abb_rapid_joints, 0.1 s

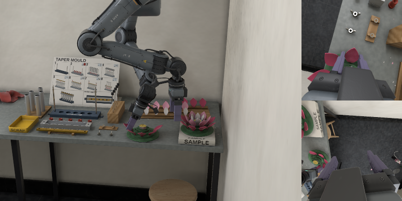R joints -52 -2 2 130 -1 -78 -1, 140 -249 242, 0 0 -100, 0 -100 0, 94. L joints -16 14 -55 74 -36 -67 -100, -35 65 48, -42 6 -90, 14 99 0, 41. Torso joints 747. Base. Camera -158 -1797 898, 11 93 -36, 99 -12 1
T_ROB_R: MoveAbsJ [-51.9,-1.5,1.5,130.0,-1.4,-78.1,-0.8], vmax, fine, tool0;
T_ROB_R: g_MoveTo 94.0;
T_ROB_L: MoveAbsJ [-16.1,14.2,-55.1,74.2,-35.8,-66.8,-99.7], vmax, fine, tool0;
T_ROB_L: g_MoveTo 41.1;
Set_torso [746.6];
Set_base [0.0,0.0,0.0];

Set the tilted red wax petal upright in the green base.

T_ROB_R: MoveAbsJ [-51.9,-1.6,1.6,130.1,-1.4,-78.1,-0.9], vmax, fine, tool0;
T_ROB_L: MoveAbsJ [-16.1,14.1,-55.2,74.1,-35.7,-66.8,-99.7], vmax, fine, tool0;
T_ROB_L: g_MoveTo 56.1;
Set_base [-0.2,0.0,0.0];
